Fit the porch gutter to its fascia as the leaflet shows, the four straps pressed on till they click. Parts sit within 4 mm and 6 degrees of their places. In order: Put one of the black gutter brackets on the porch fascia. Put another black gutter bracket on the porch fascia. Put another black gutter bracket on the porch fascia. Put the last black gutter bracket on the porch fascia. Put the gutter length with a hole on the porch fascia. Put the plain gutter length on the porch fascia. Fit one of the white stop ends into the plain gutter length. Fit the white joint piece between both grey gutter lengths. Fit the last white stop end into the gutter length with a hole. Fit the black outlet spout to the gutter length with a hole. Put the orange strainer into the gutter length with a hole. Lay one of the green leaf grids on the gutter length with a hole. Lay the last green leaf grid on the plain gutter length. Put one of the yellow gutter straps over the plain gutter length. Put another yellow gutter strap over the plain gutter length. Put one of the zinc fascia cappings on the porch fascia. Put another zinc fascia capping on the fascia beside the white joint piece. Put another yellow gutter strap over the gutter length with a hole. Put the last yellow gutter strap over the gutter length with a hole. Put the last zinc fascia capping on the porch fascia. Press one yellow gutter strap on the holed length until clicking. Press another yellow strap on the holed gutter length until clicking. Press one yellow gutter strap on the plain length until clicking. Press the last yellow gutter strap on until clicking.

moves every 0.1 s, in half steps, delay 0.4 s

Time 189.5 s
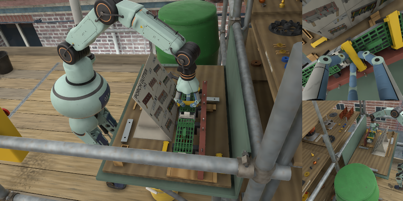C540 R520666441501600506594497533026t500480646i520512650m483511646e451570477

R500512500
R500508500
R500504500
hold
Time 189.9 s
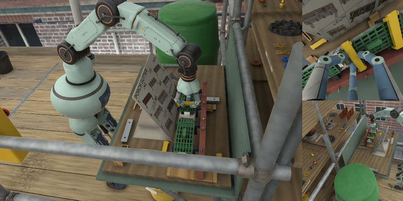C540 R520668441499600509595498530026t500480646i520512650m483511646e452572475

hold
Rt500499500i496498499m499499501
R500498500t500499500i499499500m500499500
R500496500i501501500m499501500
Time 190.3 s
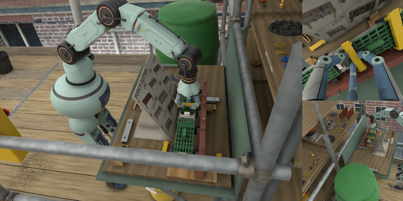C540 R520670441499600509595498530026t500480646i520512650m483511646e453573475

R500492500t500497500i503502500m498502500
R500486500t500495500i504503499m496504500
R499480502500502500500t500484500i515509497m486508500
R496464515499512502500t500478500i519511497m480511500
